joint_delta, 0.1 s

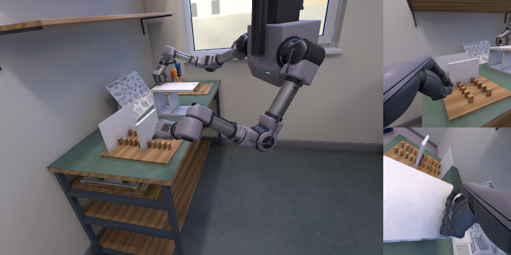R joints 33 59 76 79 -87 -43, 516 -591 999, 2 0 -100, 82 57 2, 13, tips 15 27 108, 23 66 109, 5 44 74, -11 40 66, -27 38 59. L joints 27 5 101 62 -82 -11, 583 98 977, -2 -66 -75, -76 50 -42, 0, tips 14 -39 123, 20 -48 125, 5 -50 124, -11 -51 122, -37 -88 109. Torso joints 417. Base. Camera 635 908 1417, -17 -87 -47, -96 25 -11

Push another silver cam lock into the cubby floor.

R520498500483472507501t500500500i500501500m500500500r500500500l500500500 L501500499500500500500t501496499i500497500m500501500r500500500l500500500 B500500500
